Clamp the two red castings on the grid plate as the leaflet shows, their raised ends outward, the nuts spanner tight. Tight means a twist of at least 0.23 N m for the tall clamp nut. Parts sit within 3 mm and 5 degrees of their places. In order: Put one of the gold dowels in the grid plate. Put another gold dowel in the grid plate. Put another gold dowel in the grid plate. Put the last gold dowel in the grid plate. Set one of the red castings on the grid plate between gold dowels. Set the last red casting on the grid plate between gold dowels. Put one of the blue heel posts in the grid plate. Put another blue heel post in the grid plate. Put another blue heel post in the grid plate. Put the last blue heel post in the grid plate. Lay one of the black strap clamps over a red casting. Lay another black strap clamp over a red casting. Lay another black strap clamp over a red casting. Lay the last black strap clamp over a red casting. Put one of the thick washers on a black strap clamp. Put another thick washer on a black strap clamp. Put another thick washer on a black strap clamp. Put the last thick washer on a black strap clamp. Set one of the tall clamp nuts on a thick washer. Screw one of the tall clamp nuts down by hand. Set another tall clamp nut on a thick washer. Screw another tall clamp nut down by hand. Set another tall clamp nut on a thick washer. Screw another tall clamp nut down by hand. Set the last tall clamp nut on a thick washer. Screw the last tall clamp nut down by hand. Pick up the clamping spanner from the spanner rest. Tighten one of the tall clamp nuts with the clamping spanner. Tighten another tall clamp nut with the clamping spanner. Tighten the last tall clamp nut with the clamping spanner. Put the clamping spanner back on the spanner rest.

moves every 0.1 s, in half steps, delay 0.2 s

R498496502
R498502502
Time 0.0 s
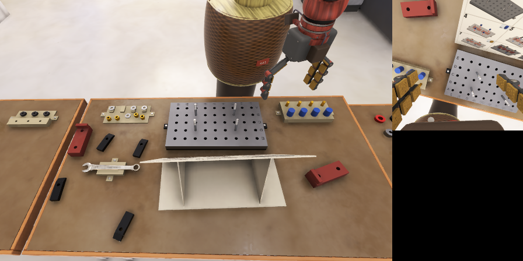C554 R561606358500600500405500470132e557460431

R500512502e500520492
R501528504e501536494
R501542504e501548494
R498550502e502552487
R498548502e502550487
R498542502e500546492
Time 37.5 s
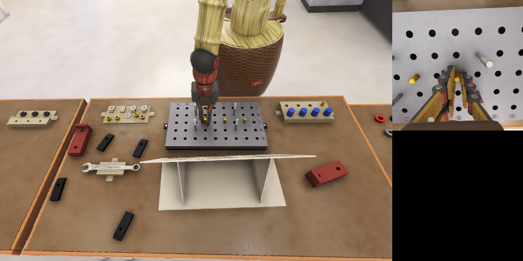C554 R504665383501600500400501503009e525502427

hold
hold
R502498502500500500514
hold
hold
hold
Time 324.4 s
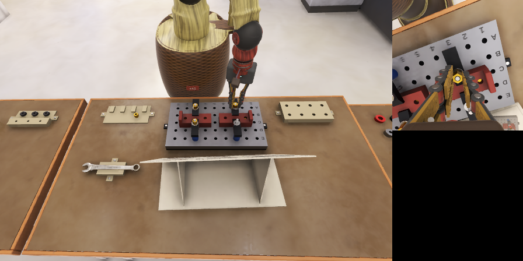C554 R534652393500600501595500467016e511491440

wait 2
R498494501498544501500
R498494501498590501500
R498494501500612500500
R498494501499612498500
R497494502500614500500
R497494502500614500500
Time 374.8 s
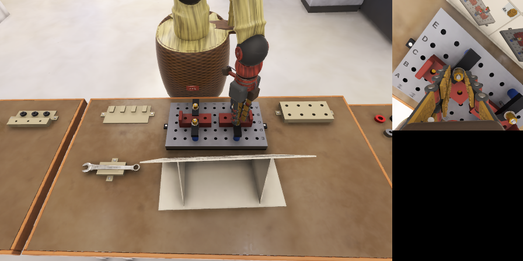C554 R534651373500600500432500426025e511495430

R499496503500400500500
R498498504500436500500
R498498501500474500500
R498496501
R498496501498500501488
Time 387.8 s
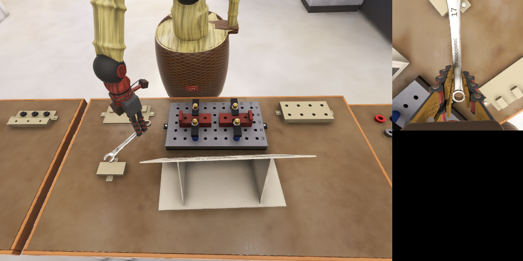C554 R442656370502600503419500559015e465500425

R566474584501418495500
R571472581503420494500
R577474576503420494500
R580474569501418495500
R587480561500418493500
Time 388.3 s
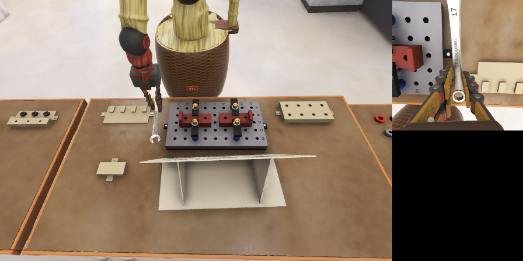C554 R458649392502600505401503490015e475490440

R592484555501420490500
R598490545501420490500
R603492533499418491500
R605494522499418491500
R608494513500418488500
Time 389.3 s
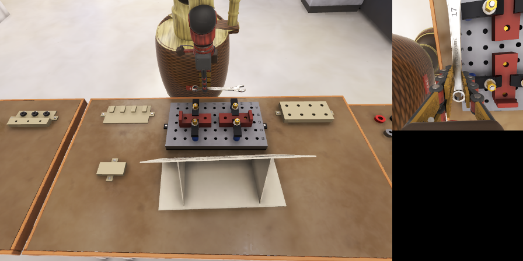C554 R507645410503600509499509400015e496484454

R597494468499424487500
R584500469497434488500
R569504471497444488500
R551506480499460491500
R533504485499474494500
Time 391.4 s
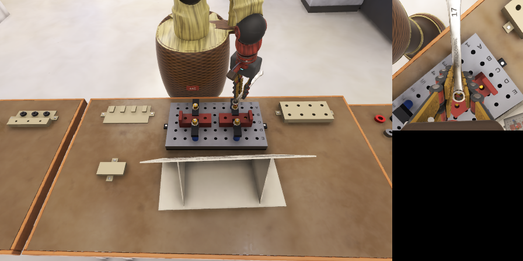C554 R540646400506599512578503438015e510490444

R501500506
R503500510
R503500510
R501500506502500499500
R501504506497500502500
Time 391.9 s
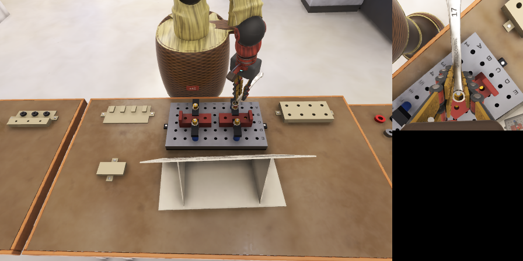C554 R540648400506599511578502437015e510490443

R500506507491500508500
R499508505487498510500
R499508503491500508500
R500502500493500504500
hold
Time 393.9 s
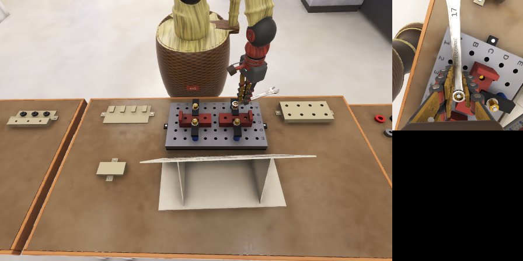C554 R544651397499600503538504408015e515492442

R500496484497544499500
R498496485497546499500
R498496485497544499500
R497496490497530499500
R497496495
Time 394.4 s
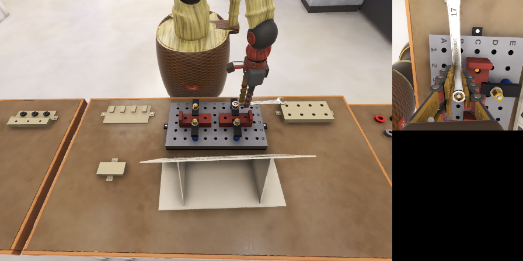C554 R544651393500600503504503400015e515493440

hold
R498496497498508501500
hold
hold
R498496501498498501500
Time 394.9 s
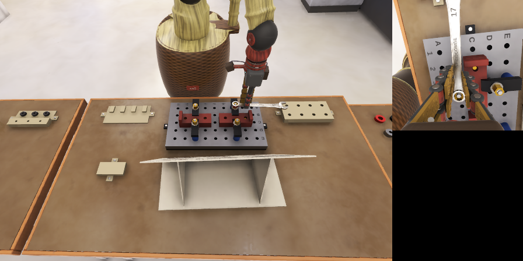C554 R544651392500600503490503401015e515493439

R498496504497488499500
R498490504
R498484504
R498478501500498500500
R497476499500496500500
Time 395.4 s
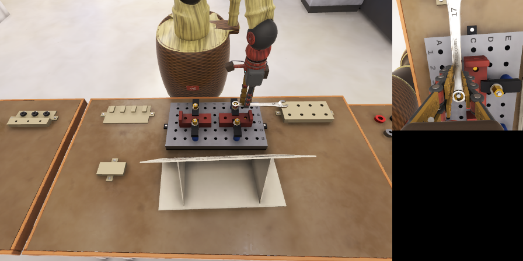C554 R544650392500600502495502400015e515493440

R496474489501488497500
R493474476501478495500
R491478461503468489500
R489486453503462489500
R490494451502460487500
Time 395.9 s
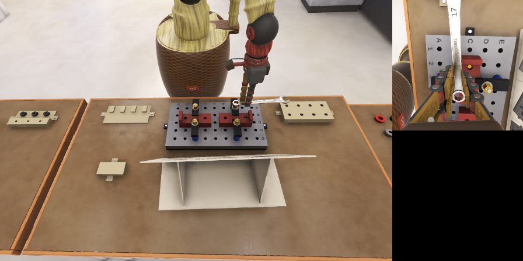C554 R544645389502600503506503400015e513490442

R492500454500462488500
R491506466499470491500
R492508479499480494500
R495504491498490497500
R499498498498496497500
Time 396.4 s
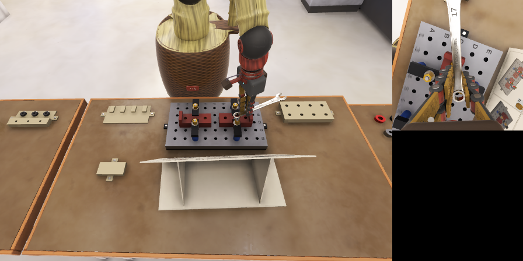C554 R542645378510599507536503407015e510493434

R498494501
hold
R497496502
R498502501
R499508503
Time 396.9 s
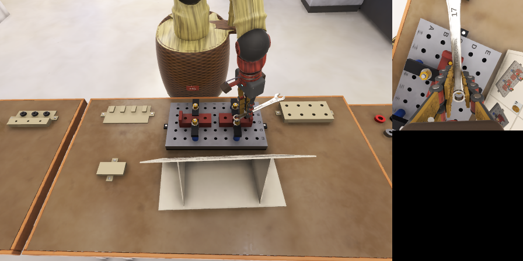C554 R542646376511599507540502408015e510494433

R499508503
R499504503
R502500503
R506498506
hold
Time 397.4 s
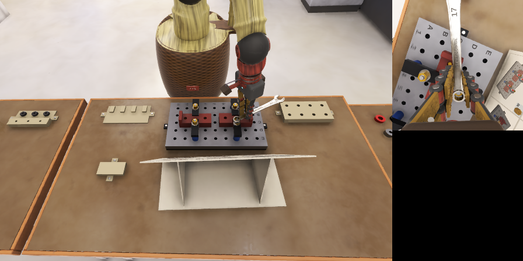C554 R542648376511599507540502408015e510495432

R502498503500500500500
R502500503499500505500
R502504503495500512500
R500504504495498515500
R499504503494498513500
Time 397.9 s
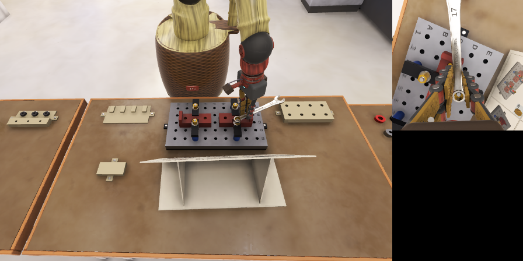C554 R543649377507600506540503408015e512496432

R498500501495500507500
hold
hold
hold
R497498502
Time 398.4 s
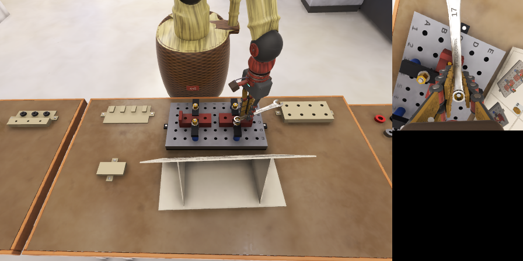C554 R543650377499600502540502408015e515496432

R498500501500502500500
R498500497500514500500
R499500491499528498500
R500500488499538498500
R500500488499540498500
R499500487499538498500
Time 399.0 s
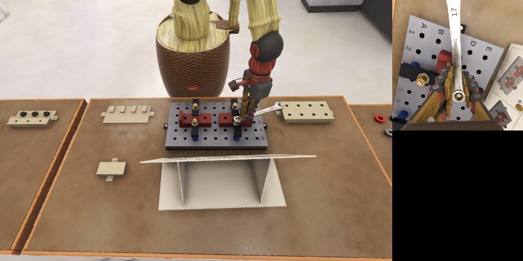C554 R544650376499600503531503405015e516497431

R497500488499538498500
R497500488499540498500
R495500487499540498500
R495500487499540498500
R495500487497540499500
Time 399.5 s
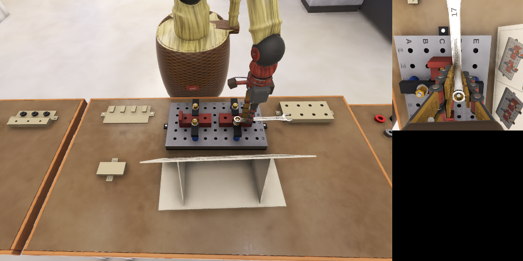C554 R544650373500600503497503400015e516498429

R493500488497542499500
R493500488497542499500
R490500487499542498500
R491500489499540498500
R491500493497528499500
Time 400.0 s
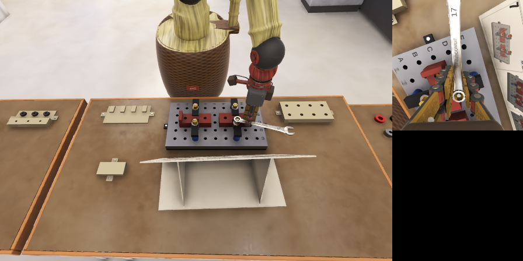C554 R544651370500600503468503405015e515498427

hold
hold
hold
R497500502499496498500
R498498504499490498500
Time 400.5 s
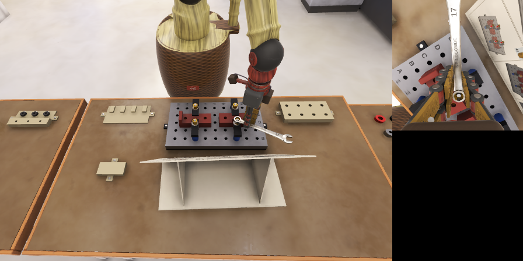C554 R543651368501600503450503414015e515499427

R499494505
R498488504497494499500
R497482502
R499476505498500501500
R500474523498512501500
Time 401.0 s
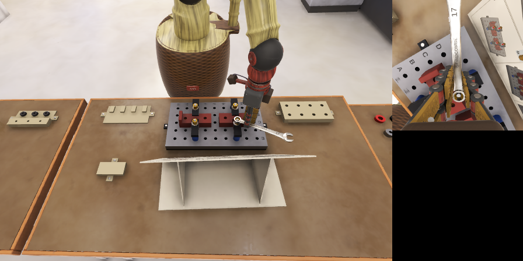C554 R543650368502600503453503412015e515498427

R501474546498526501500
R500478572498540501500
R496484588497552502500
R489490597497558502500
R479494595497560502500
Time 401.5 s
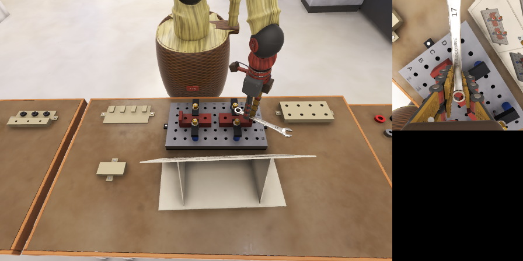C554 R543645376500600501440501420015e513493436

R462496589497560499500
R446496578497560499500
R427496557497562499500
R414496534496560500500
R407496511494560501500
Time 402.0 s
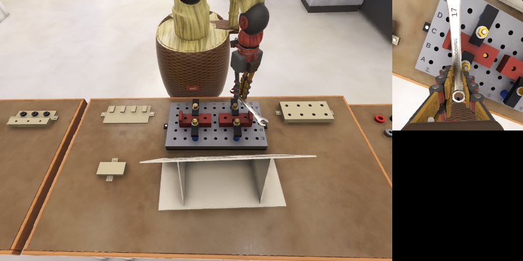C554 R536644399498600497408497462015e508487452

R404496494494560501500
R405496477494560501500
R406496467494560501500
R410494460492560502500
R413494458491558501500
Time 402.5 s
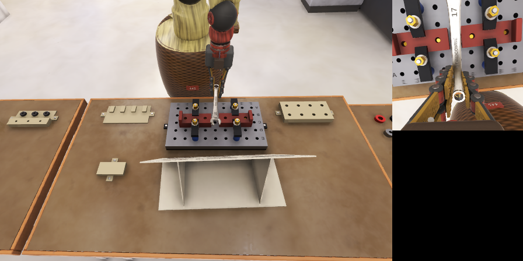C554 R515644402497600495401498510015e499485457

R423498459491552501500
R435504464492544502500
R452508473494532501500
R467506480496522500500
R482502490
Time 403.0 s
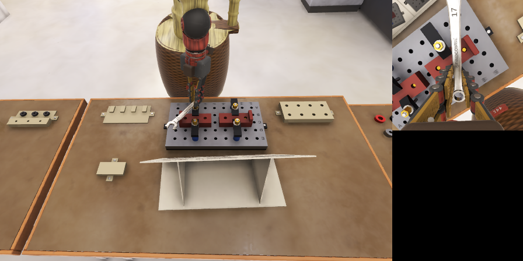C554 R493645391494599491420501560015e493487453

hold
hold
R499496503498500501500
hold
hold
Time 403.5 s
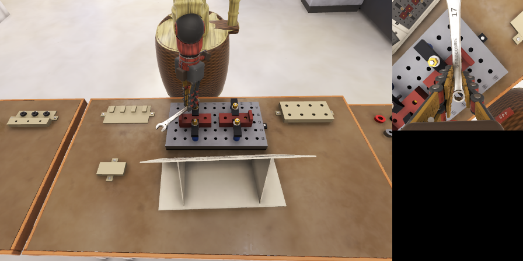C554 R489646388493599490426502567015e491488451

R496500498
R495504496
R495506499
R497504502498500501500
R498502504
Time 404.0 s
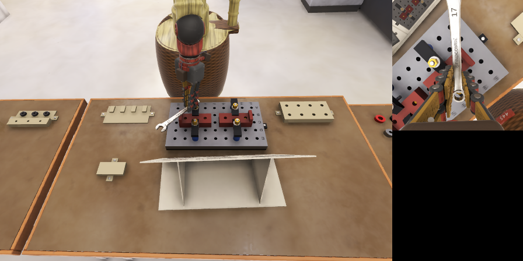C554 R489647387493599490426502567015e491488450

R498500501
R496500498
R493500495
hold
R495498499
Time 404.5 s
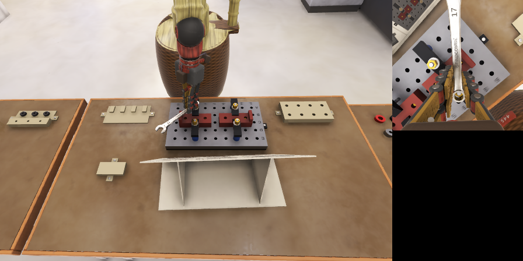C554 R488648387493599489426502567015e491489448

R495500499502500496500
R494502497508500490500
R495506499512500488500
R496504500511500491500
R498502501504500495500
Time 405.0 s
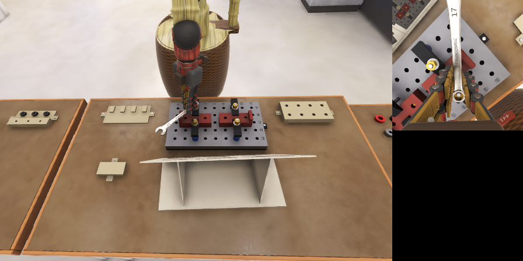C554 R488649386497600494426502567015e490490445

hold
hold
hold
R498498501
R498500504500504500500
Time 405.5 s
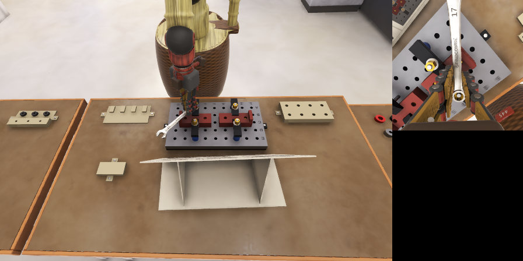C554 R488650386502600499426502567015e489490441

R494500506500518500500
R492500510500532500500
R491498512500538500500
R491498512498540501500
R492498514498542501500
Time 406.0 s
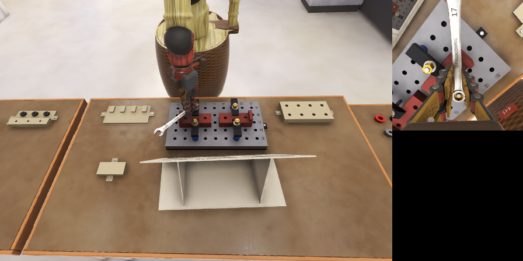C554 R487651387502600499434502575015e488491441

R492498514501542502500
R493498516501542502500
R495498515501542502500
R496498516500542500500
R496498516500542500500
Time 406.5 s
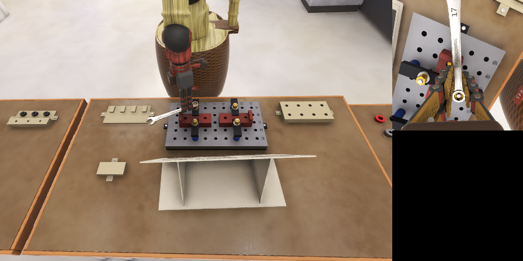C554 R485651390501600498465502594015e488490443

R497498515500542500500
R498498517500542500500
R500498516500542500500
R500498516500542500500
R500498512502528499500
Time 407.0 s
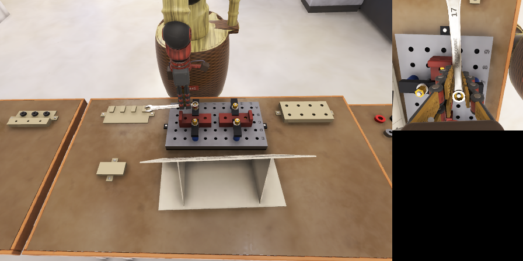C554 R484651393500600498500502600015e488489446

hold
R499498503502506499500
hold
hold
R498498501500498500500
R499496498500490500500
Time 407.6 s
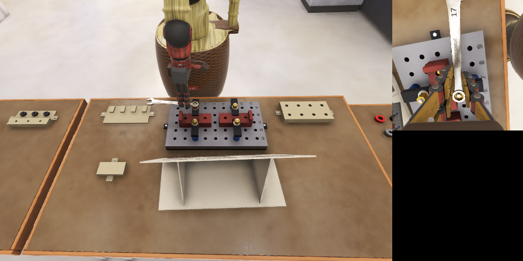C554 R484651395500600498517502599015e488489447

R499492498
R500486500
R498480501
R499478498501498502500
R499476482500492504500
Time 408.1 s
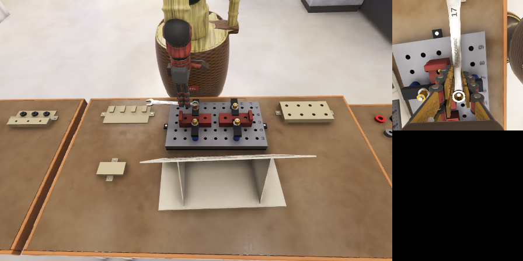C554 R484649395500600498513502599015e488488447

R498472462500486507500
R499476443499480510500
R500486433500476512500
R501494430500474512500
R501498434500476512500
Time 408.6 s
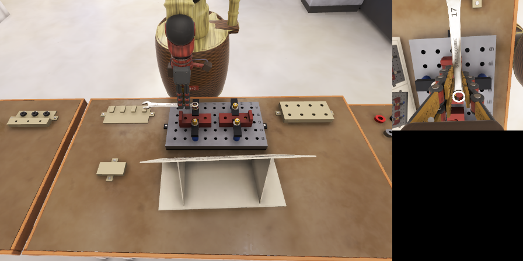C554 R484644386495600498501502600015e489487447

R500504449499480510500
R500508468499486505500
R499506487
R497500499498498501500
hold
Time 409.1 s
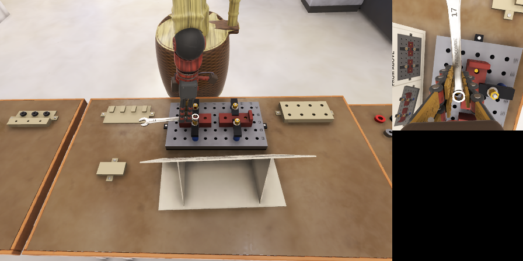C554 R485646372488599497485501599015e491491437

hold
R500502500
R500510500
R499510503
R499504503
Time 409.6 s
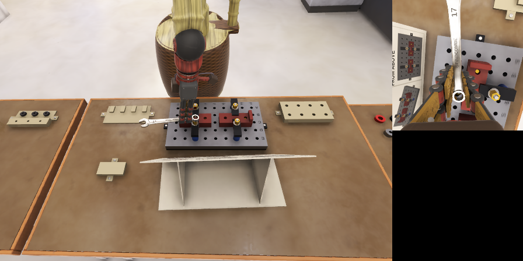C554 R485647372488599496484502599015e492492436

R494500501
R489498502
hold
R494500501
R494502501501500495500
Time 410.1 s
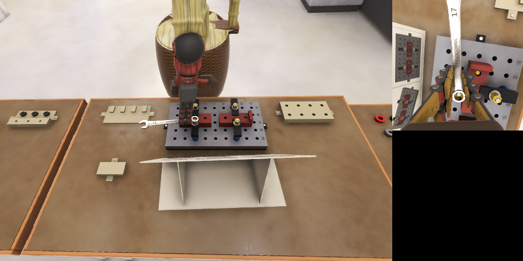C554 R485648372488599496484502599015e491493435

R494504501502500487500
R494506501502500483500
R497504502501500486500
R497502502500500493500
R499498503
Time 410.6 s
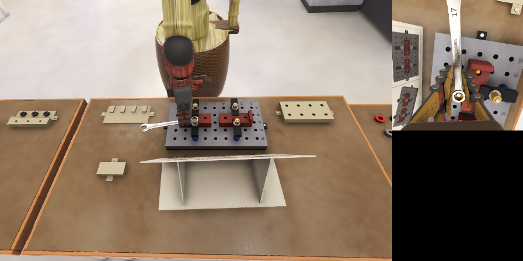C554 R484650372497600498484502599015e488493433

hold
hold
hold
R499498503
R499500503500504500500
R500500507500516500500
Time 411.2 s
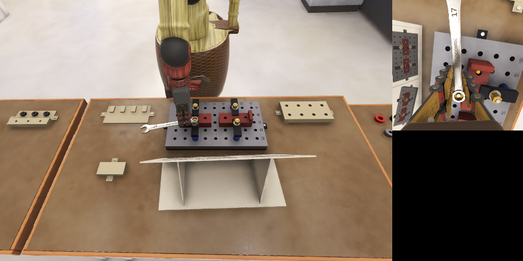C554 R484650372500600498484502599015e487493432

R498498513500532500500
R497496515500540500500
R500496516500540500500
R500496516500540500500
R502496515500542500500
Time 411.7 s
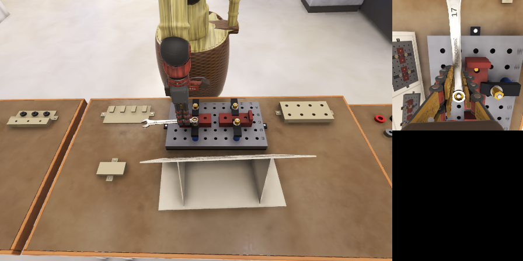C554 R484651374500600498502502600015e487493433

R502496515500542500500
R504496514500540500500
R504496514500540500500
R506496515501542497500
R506496515501542497500
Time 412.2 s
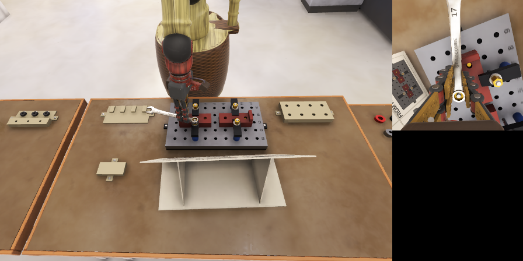C554 R484651377499600498537502593015e488492435

R508496514501542497500
R508496514499542498500
R509496511499542498500
R507496508501528497500
hold
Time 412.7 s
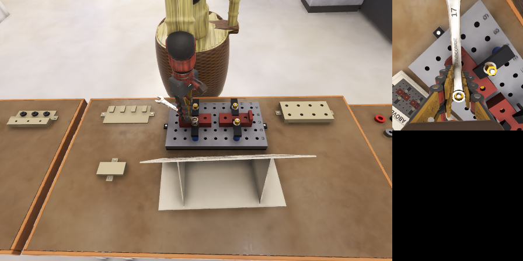C554 R486651380498600498567503574015e489492437

hold
R498496501499498498500
R497496499500492500500
R497490499500492500500
R497484499500494500500
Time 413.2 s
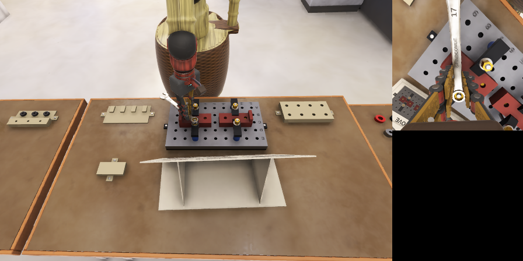C554 R487651381498600499575502567015e489491437

R498478501
R496476500
R480478493500496500500
R459480482500488500500
R435490468503480501500
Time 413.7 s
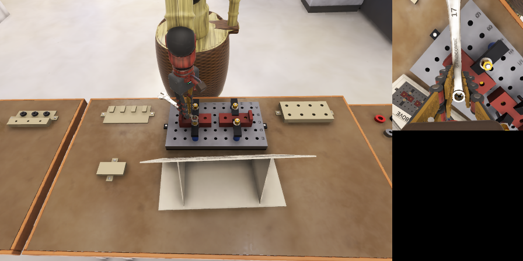C554 R487648381499600499571502570015e489490439

R417504458503474501500
R408516450501472502500
R407522448501470502500
R409522447499470503500
R410522446499468503500
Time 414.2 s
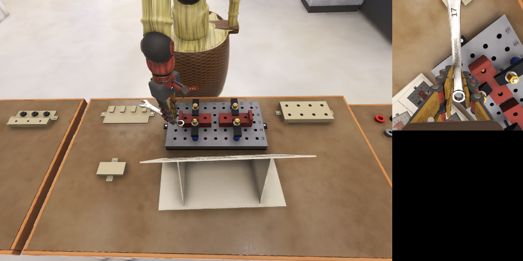C554 R473647373500600499560500580015e481493433

R413522442499468503500
R417524437499470503500
R419524434501470502500
R423524432501470502500
R430524428498470501500
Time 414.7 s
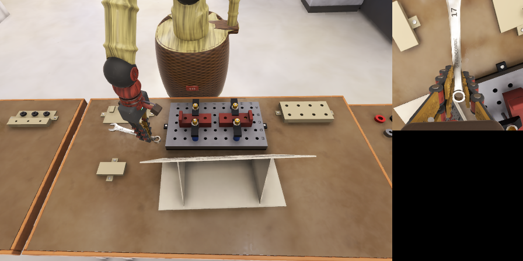C554 R450654358500600500536500593015e469503420

R439526431498472501500
R454530441499476503500
R468534456499482503500
R486532476497490502500
R498526492497496502500
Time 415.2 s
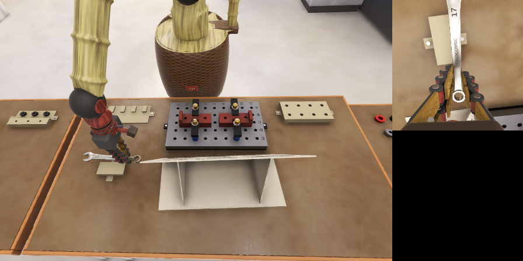C554 R431662338501600501509499600015e458517407

R503512501
R504502502
hold
hold
hold
